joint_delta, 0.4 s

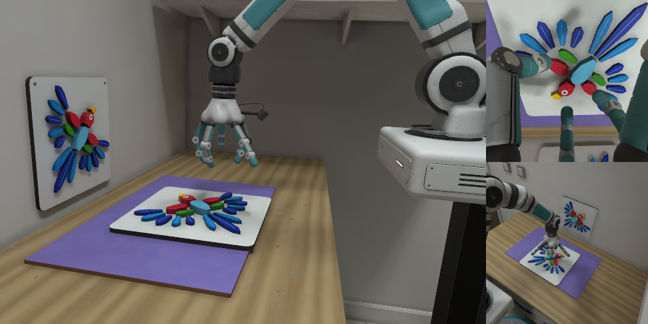R joints 5 23 113 0 44 -38, 540 -39 150, 0 0 -100, 84 55 0, 69, tips 0 -42 147, 113 -37 129, 25 34 147, -25 34 147, -110 -35 132. Torso joints 689. Base. Camera 335 817 350, 17 -96 -23, -98 -18 5

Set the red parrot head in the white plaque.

done
